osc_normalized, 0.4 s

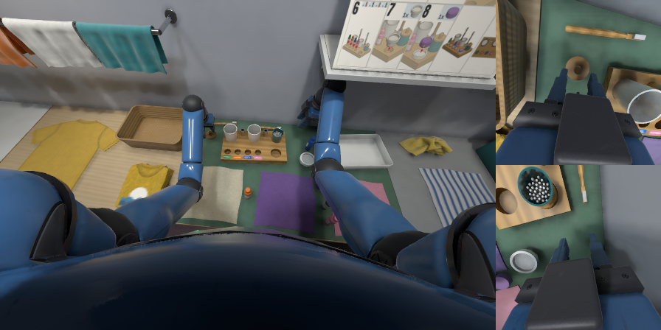R 675 -212 118, 12 26 -96, 99 -3 12, 41. L 636 244 72, 31 1 -95, 0 -100 -1, 40. Base. Camera 95 5 725, 47 3 -88, 7 -100 0

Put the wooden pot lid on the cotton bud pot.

[0.000, 0.000, 0.000, 0.000, 0.000, 0.000, 0.14, 0.031, 0.002, -0.104, -0.007, 0.000, 0.000, 0.23, 0.000, 0.000, 0.000]
